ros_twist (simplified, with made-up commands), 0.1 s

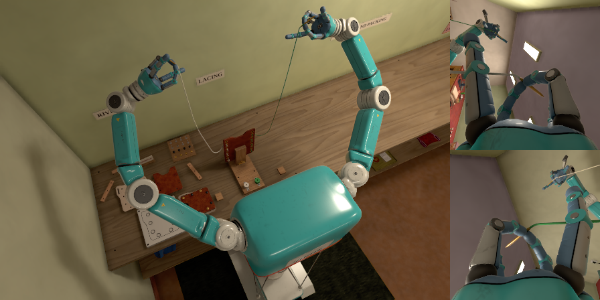R 445 -218 806, 1 92 39, -87 20 -46, 0, tips 0 -6 111, 79 0 120, 0 6 112, -83 0 119. L 452 225 808, 2 -93 37, 86 20 46, 0, tips 0 6 111, 85 0 118, 0 -7 112, -79 0 120. Base. Camera -244 330 1379, 51 -17 -84, -40 -92 -5

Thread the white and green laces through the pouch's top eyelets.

right_twist: {linear: {x: 0.108, y: 0.119, z: -0.230}, angular: {x: -0.54, y: -0.03, z: -0.04}}
right_gripper: {position: 0.000}
right_thumb: {thumb_x: 0.000, thumb_y: 0.000, thumb_z: 0.000}
right_index: {index_x: 0.000, index_y: 0.000, index_z: 0.000}
right_middle: {middle_x: 0.000, middle_y: 0.000, middle_z: 0.000}
right_ring: {ring_x: 0.000, ring_y: 0.000, ring_z: 0.000}
left_twist: {linear: {x: 0.108, y: -0.120, z: -0.225}, angular: {x: 0.60, y: -0.02, z: 0.00}}
left_gripper: {position: 0.000}
left_thumb: {thumb_x: 0.000, thumb_y: 0.000, thumb_z: 0.000}
left_index: {index_x: 0.000, index_y: 0.000, index_z: 0.000}
left_middle: {middle_x: 0.000, middle_y: 0.000, middle_z: 0.000}
left_ring: {ring_x: 0.000, ring_y: 0.000, ring_z: 0.000}
cmd_vel: {linear: {x: 0.000, y: 0.000}, angular: {z: 0.00}}
